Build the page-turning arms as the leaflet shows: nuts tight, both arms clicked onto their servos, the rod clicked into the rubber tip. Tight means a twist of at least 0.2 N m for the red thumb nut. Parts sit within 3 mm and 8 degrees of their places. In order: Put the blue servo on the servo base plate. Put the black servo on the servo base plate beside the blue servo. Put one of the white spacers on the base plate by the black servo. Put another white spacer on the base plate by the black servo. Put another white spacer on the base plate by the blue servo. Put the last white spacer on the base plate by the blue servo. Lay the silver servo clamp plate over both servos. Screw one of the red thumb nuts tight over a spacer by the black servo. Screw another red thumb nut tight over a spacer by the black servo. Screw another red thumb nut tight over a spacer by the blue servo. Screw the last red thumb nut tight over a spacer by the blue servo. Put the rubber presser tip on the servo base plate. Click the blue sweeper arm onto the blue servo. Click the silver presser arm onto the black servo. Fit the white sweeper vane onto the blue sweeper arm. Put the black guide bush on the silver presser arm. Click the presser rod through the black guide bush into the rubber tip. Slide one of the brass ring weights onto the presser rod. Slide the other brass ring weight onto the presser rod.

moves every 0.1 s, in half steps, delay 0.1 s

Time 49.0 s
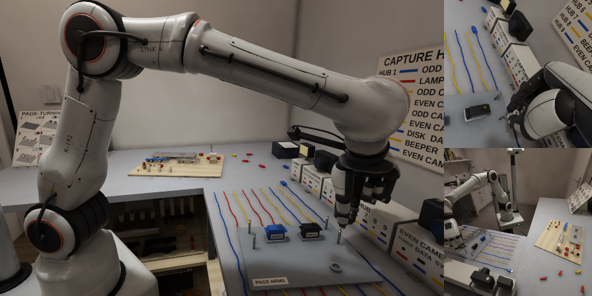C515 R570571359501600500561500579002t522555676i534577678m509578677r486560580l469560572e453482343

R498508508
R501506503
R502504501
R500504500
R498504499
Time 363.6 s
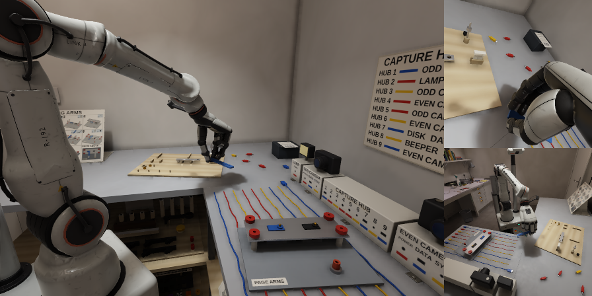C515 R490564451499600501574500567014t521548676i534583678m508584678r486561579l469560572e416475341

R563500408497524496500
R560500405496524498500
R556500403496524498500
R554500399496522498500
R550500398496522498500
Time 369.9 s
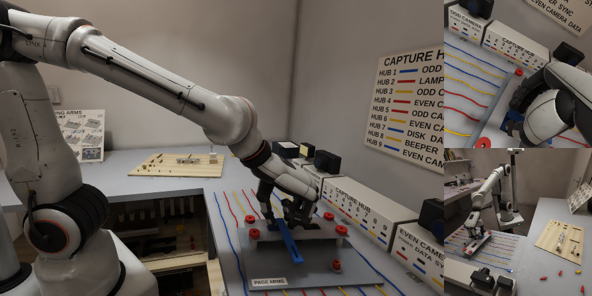C515 R536575364500599513600499509023t522544676i534588678m509587678r486557594l470555585e407476347

Rt500504500i500494500m500495500
Rt500501499i500498499m499499499
Rt500506498i499497498m499498499r500500498l500500498
Rt501511497i499495498m499496498r500500496l501500496
Rt501512497i499494498m500495498r500500496
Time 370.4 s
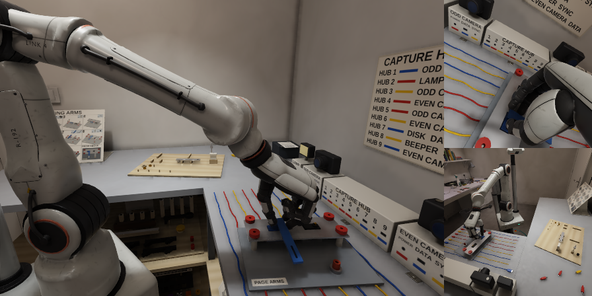C515 R536575364500599513600499509016t522547676i534584678m509584678r486557593l470555583e407476347

Rr500500496l501501496
Ri499493498m500495498r500500496l501501496
Rr500500496
Rr500501496l500501497
Rr500501496l500501497
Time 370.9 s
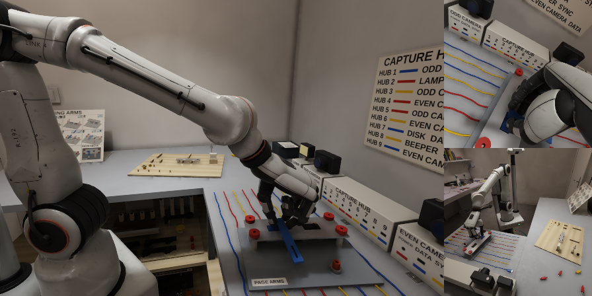C515 R536575364500599513600499509015t522548676i534583678m509584677r486557585l470557577e407476347

R499500502499500502500
R500500504490502506500r499501497l500501497
R502500505481504511500
R504502506479504510500r499502498l500501498
R502506505485502508500
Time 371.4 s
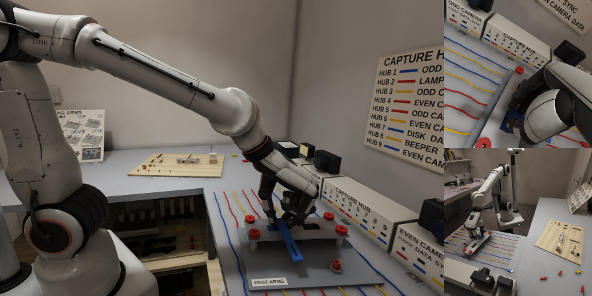C515 R536575364495600504600505507014t522548676i534583678m509584677r486558581l469558573e408475346

hold
R500504500496500503500r500502499l500501500
hold
R498504499500500500500
R498504499
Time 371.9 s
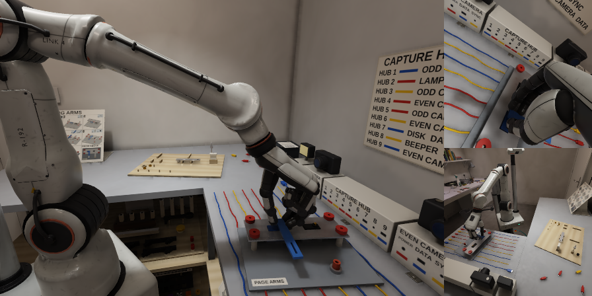C515 R536575365492600499600508506014t521548676i534583678m509584677r486561580l469560572e411475346

Rt501513496i498493498m500494498
R500506500498500504500t502523492i497488496m499489495r500500501l501499501
R500508500496502507500t503530489i497485495m499486494
R500510500i497485494r500500499l501500500
R500510500498500504500t504530489i497485494
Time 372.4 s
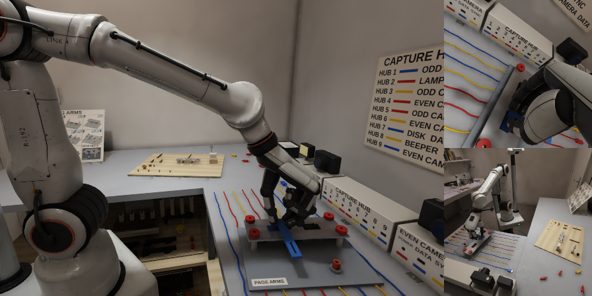C515 R536575365490599498599511504012t521549676i533582678m509582677r486561581l469559573e413475346

Rl500500499
Rt504531488i498487495
hold
Rt503525491i498488496
Rt502516494i499491497m499492496
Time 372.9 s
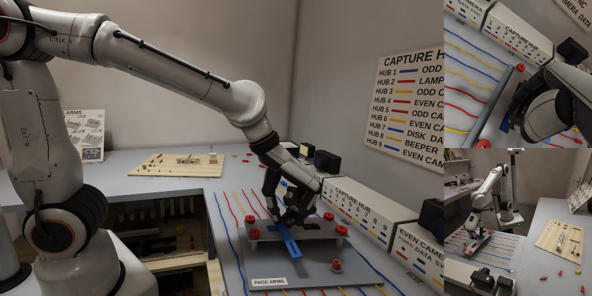C515 R537575365489599497599512504003t521556674i533580677m509580676r486561580l469559572e414475346

R496506498t501506498i499496499m500497499
R496498498t500499500i500501500m500501500
R496496498i500501500m500501500
R496498498501498498500t500498500i500501499m500501499
R495502497510498494500t500497500i500501499m500501499
